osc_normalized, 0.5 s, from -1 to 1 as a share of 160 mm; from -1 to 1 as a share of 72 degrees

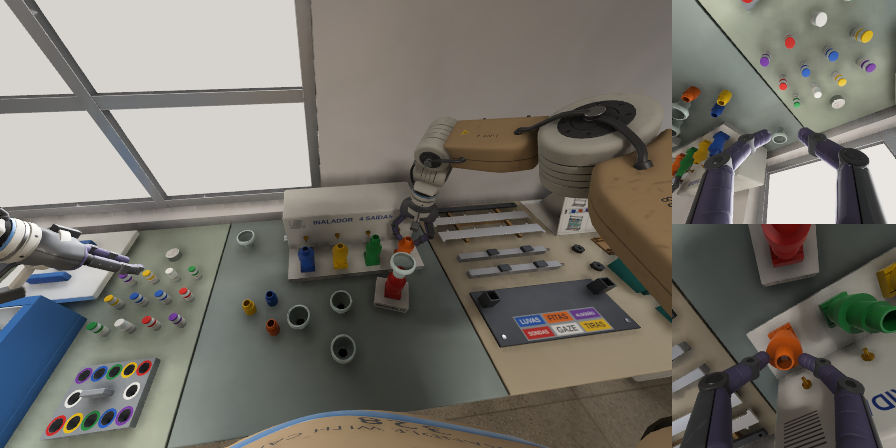R 497 -271 109, 0 0 -100, 54 84 0, 32, tips 0 -25 146, 0 24 147. L 411 381 222, 36 -22 -91, 52 85 0, 30, tips 0 24 146, 0 -23 146. Base. Head -7 45. Camera 99 -8 608, 69 -9 -72, -12 -99 0

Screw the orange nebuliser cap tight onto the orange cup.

[0.001, 0.003, 0.000, 0.007, -0.003, 0.744, 0.48, 0.000, 0.000, 0.000, 0.000, 0.000, 0.000, 0.000, 0.000, 0.000, 0.000, 0.000, 0.000, 0.52, 0.000, 0.000, 0.000, 0.000, 0.000, 0.000, 0.000, 0.000, 0.000, 0.000, 0.000]
